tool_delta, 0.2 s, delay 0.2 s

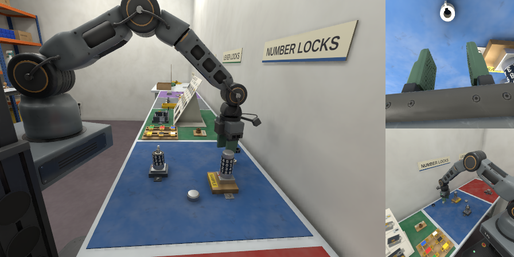R 131 268 596, -2 100 0, 37 1 -93, 45. Base. Camera 338, 2 32 95, 100 -5 0

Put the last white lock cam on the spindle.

R538503534500501452500
